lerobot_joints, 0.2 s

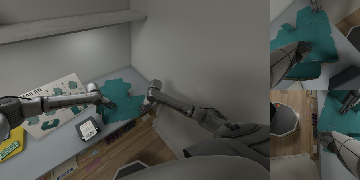R joints 18 42 -35 117 46 -98 -19, 466 -294 55, -19 -51 -84, 30 78 -55, 36, tips 30 105 101, 28 152 108, 3 161 115, -19 157 105. L joints 67 35 -91 95 70 -58 7, 577 84 45, -15 44 -88, -29 84 47, 38, tips 30 -105 101, 28 -152 108, 5 -165 110, -19 -157 105. Torso joints 825. Base. Head -19 48. Camera 125 -25 723, 64 -22 -74, -32 -95 0
{"right_j1.pos": 17.7, "right_j2.pos": 41.9, "right_j3.pos": -34.9, "right_j4.pos": 117.4, "right_j5.pos": 46.5, "right_j6.pos": -98.2, "right_j7.pos": -19.4, "right_grip.pos": 34, "right_thumb_x.pos": 30.4, "right_thumb_y.pos": 104.6, "right_thumb_z.pos": 101.1, "right_index_x.pos": 28.4, "right_index_y.pos": 152.1, "right_index_z.pos": 108.4, "right_middle_x.pos": 3.1, "right_middle_y.pos": 160.8, "right_middle_z.pos": 115.2, "right_ring_x.pos": -18.8, "right_ring_y.pos": 156.7, "right_ring_z.pos": 104.9, "left_j1.pos": 67.1, "left_j2.pos": 35.1, "left_j3.pos": -91.2, "left_j4.pos": 95.1, "left_j5.pos": 69.6, "left_j6.pos": -58.2, "left_j7.pos": 7.3, "left_grip.pos": 37, "left_thumb_x.pos": 30.4, "left_thumb_y.pos": -104.7, "left_thumb_z.pos": 101.1, "left_index_x.pos": 28.4, "left_index_y.pos": -152.5, "left_index_z.pos": 108.0, "left_middle_x.pos": 4.6, "left_middle_y.pos": -165.4, "left_middle_z.pos": 109.9, "left_ring_x.pos": -18.9, "left_ring_y.pos": -156.8, "left_ring_z.pos": 104.8, "t1.pos": 824.8, "forward.pos": 0.0, "left.pos": 0.0, "turn_left.pos": 0.0, "pan.pos": -18.7, "tilt.pos": 47.6}

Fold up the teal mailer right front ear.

{"right_j1.pos": 13.0, "right_j2.pos": 43.2, "right_j3.pos": -30.8, "right_j4.pos": 117.2, "right_j5.pos": 49.3, "right_j6.pos": -89.6, "right_j7.pos": -24.4, "right_grip.pos": 37, "right_thumb_x.pos": 30.4, "right_thumb_y.pos": 104.7, "right_thumb_z.pos": 101.1, "right_index_x.pos": 28.4, "right_index_y.pos": 154.5, "right_index_z.pos": 105.2, "right_middle_x.pos": 5.3, "right_middle_y.pos": 166.1, "right_middle_z.pos": 109.8, "right_ring_x.pos": -18.9, "right_ring_y.pos": 156.8, "right_ring_z.pos": 104.8, "left_j1.pos": 68.1, "left_j2.pos": 32.1, "left_j3.pos": -92.8, "left_j4.pos": 91.3, "left_j5.pos": 72.2, "left_j6.pos": -61.9, "left_j7.pos": 6.6, "left_grip.pos": 35, "left_thumb_x.pos": 30.4, "left_thumb_y.pos": -104.7, "left_thumb_z.pos": 101.1, "left_index_x.pos": 28.7, "left_index_y.pos": -155.2, "left_index_z.pos": 104.1, "left_middle_x.pos": 0.6, "left_middle_y.pos": -160.2, "left_middle_z.pos": 115.5, "left_ring_x.pos": -18.9, "left_ring_y.pos": -156.9, "left_ring_z.pos": 104.8, "t1.pos": 823.4, "forward.pos": 0.0, "left.pos": 0.1, "turn_left.pos": 0.0, "pan.pos": -18.7, "tilt.pos": 47.6}
